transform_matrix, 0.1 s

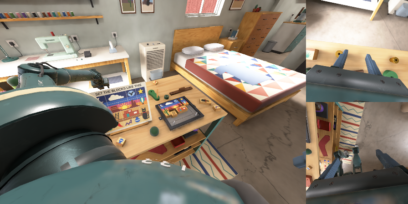R 356 -215 319, 0 0 -100, 0 -100 0, 110. L 364 789 80, 31 47 -83, 84 -54 0, 54. Base. Head 39 44. Camera 92 53 571, 56 46 -69, 64 -77 0
right matrix: 1.000 0.000 -0.001 0.356 0.000 -1.000 0.000 -0.215 -0.001 0.000 -1.000 0.319; gripper: 0.110
left matrix: 0.447 0.841 0.306 0.364 0.698 -0.542 0.469 0.789 0.560 0.004 -0.829 0.080; gripper: 0.054
base: 0.000 0.000 0.000
head: 0.689 0.766

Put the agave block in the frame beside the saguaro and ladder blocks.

right matrix: 1.000 0.000 0.000 0.356 0.000 -1.000 0.000 -0.216 0.000 0.000 -1.000 0.319
left matrix: 0.447 0.841 0.306 0.365 0.697 -0.542 0.469 0.789 0.560 0.003 -0.828 0.080
base: -0.048 0.023 0.025
